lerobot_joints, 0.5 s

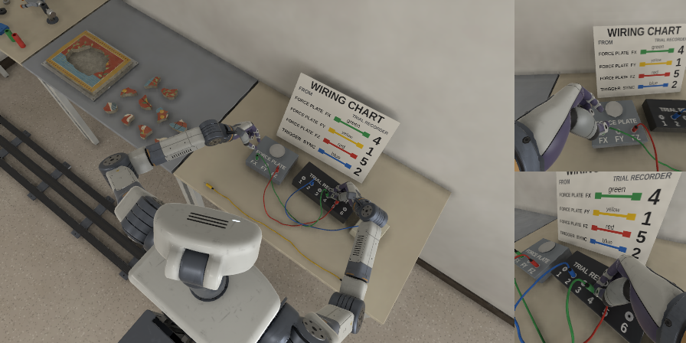R joints 30 15 -24 72 61 -60 7, 608 -64 857, -24 61 -76, 96 28 -8, 0, tips 13 41 123, 18 49 124, 7 45 63, -11 43 56, -22 42 51. L joints 15 55 -25 108 48 -46 61, 563 271 947, 16 -55 -82, -96 -29 0, 10, tips 15 -29 124, 15 -65 126, 7 -43 74, -10 -40 66, -22 -39 59. Torso joints 771. Base. Camera 12 -135 2087, 36 26 -90, 61 -79 2
{"right_j1.pos": 29.6, "right_j2.pos": 15.4, "right_j3.pos": -23.7, "right_j4.pos": 72.1, "right_j5.pos": 61.1, "right_j6.pos": -60.0, "right_j7.pos": 7.1, "right_grip.pos": 0, "right_thumb_x.pos": 12.9, "right_thumb_y.pos": 41.2, "right_thumb_z.pos": 123.1, "right_index_x.pos": 17.8, "right_index_y.pos": 48.5, "right_index_z.pos": 124.5, "right_middle_x.pos": 6.7, "right_middle_y.pos": 45.0, "right_middle_z.pos": 62.7, "right_ring_x.pos": -10.6, "right_ring_y.pos": 43.3, "right_ring_z.pos": 55.7, "right_little_x.pos": -22.4, "right_little_y.pos": 41.7, "right_little_z.pos": 50.7, "left_j1.pos": 15.4, "left_j2.pos": 55.4, "left_j3.pos": -25.0, "left_j4.pos": 108.2, "left_j5.pos": 47.7, "left_j6.pos": -46.1, "left_j7.pos": 61.0, "left_grip.pos": 11, "left_thumb_x.pos": 14.9, "left_thumb_y.pos": -28.8, "left_thumb_z.pos": 124.2, "left_index_x.pos": 15.0, "left_index_y.pos": -65.0, "left_index_z.pos": 125.6, "left_middle_x.pos": 6.6, "left_middle_y.pos": -43.4, "left_middle_z.pos": 74.1, "left_ring_x.pos": -9.8, "left_ring_y.pos": -40.4, "left_ring_z.pos": 65.7, "left_little_x.pos": -21.5, "left_little_y.pos": -39.0, "left_little_z.pos": 59.2, "t1.pos": 771.1, "forward.pos": 0.0, "left.pos": 0.0, "turn_left.pos": 0.0}

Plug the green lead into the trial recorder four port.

{"right_j1.pos": 29.2, "right_j2.pos": 14.8, "right_j3.pos": -23.8, "right_j4.pos": 70.1, "right_j5.pos": 61.6, "right_j6.pos": -58.8, "right_j7.pos": 5.2, "right_grip.pos": 0, "right_thumb_x.pos": 16.2, "right_thumb_y.pos": 46.2, "right_thumb_z.pos": 122.1, "right_index_x.pos": 18.2, "right_index_y.pos": 44.0, "right_index_z.pos": 122.7, "right_middle_x.pos": 6.7, "right_middle_y.pos": 43.7, "right_middle_z.pos": 68.4, "right_ring_x.pos": -10.4, "right_ring_y.pos": 41.2, "right_ring_z.pos": 60.9, "right_little_x.pos": -20.7, "right_little_y.pos": 39.9, "right_little_z.pos": 55.6, "left_j1.pos": 15.5, "left_j2.pos": 55.3, "left_j3.pos": -25.0, "left_j4.pos": 108.0, "left_j5.pos": 47.7, "left_j6.pos": -46.2, "left_j7.pos": 60.9, "left_grip.pos": 11, "left_thumb_x.pos": 14.9, "left_thumb_y.pos": -28.9, "left_thumb_z.pos": 124.2, "left_index_x.pos": 15.3, "left_index_y.pos": -65.7, "left_index_z.pos": 125.4, "left_middle_x.pos": 6.5, "left_middle_y.pos": -43.3, "left_middle_z.pos": 74.1, "left_ring_x.pos": -9.8, "left_ring_y.pos": -39.8, "left_ring_z.pos": 64.9, "left_little_x.pos": -21.3, "left_little_y.pos": -39.0, "left_little_z.pos": 59.2, "t1.pos": 770.9, "forward.pos": 0.0, "left.pos": 0.0, "turn_left.pos": 0.0}
